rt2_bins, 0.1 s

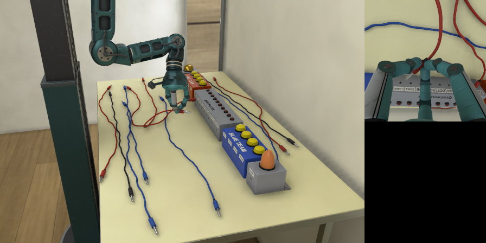R 287 -26 880, 9 5 -99, 38 92 8, 3, tips 0 -16 151, 6 3 150, -6 4 151. Base. Camera 42 -1186 1417, 20 87 -45, 97 -22 -1

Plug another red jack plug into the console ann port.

0 135 148 123 128 129 148 211 128 128 128 128 128 128 128 128 128 128 128 128
